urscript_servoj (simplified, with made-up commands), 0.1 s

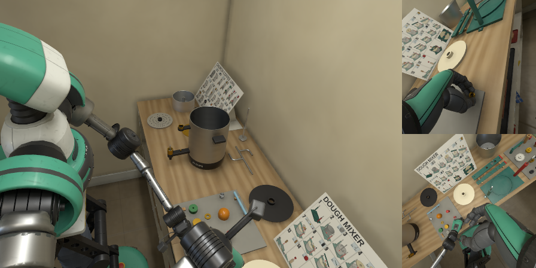R joints -17 76 41 117 -82 92 -87, 377 -339 467, 5 79 -61, 48 -56 -68, 30, tips 15 24 125, 24 69 125, 6 69 125, -10 40 66, -22 39 60. L joints 42 -3 -87 60 22 -39 36, 395 -181 23, 0 1 -100, -69 72 1, 9, tips 16 -34 124, 24 -60 125, 6 -57 126, -10 -40 66, -22 -39 59. Torso joints 415. Base. Camera 215 -615 1034, 27 72 -64, 95 -30 6
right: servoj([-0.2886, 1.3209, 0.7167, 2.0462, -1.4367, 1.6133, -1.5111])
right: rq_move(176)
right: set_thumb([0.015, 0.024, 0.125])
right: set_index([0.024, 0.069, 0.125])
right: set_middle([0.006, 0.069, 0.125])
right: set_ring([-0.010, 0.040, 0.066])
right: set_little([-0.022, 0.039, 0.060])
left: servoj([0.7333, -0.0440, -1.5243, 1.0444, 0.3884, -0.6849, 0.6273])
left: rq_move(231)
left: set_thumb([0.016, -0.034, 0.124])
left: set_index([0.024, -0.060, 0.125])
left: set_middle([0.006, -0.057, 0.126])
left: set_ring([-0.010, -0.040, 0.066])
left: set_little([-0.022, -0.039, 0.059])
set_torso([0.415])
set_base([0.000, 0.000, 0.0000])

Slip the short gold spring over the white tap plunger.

right: set_ring([-0.010, 0.040, 0.065])
right: set_little([-0.021, 0.039, 0.060])
left: servoj([0.7332, -0.0453, -1.5243, 1.0432, 0.3884, -0.6845, 0.6272])
left: rq_move(255)
left: set_thumb([0.015, -0.042, 0.123])
left: set_index([0.024, -0.058, 0.124])
left: set_middle([0.006, -0.053, 0.124])
left: set_ring([-0.010, -0.040, 0.063])
left: set_little([-0.020, -0.039, 0.057])
set_base([0.000, 0.000, -0.0001])
